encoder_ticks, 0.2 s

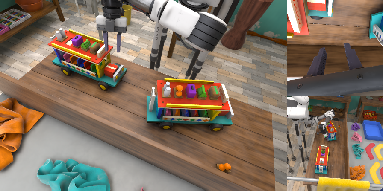R joints -15 115 70 126 76 103 53, 512 -270 276, 35 8 -93, -23 97 0, 39. Torso joints 624. Base. Camera 997 -8 721, -56 -12 -82, -30 95 6
1878,3354,2849,3481,2911,3219,2653,39,624,0,0,2048

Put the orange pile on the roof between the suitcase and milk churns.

1770,3333,2824,3505,2886,3232,2634,39,624,0,0,2048
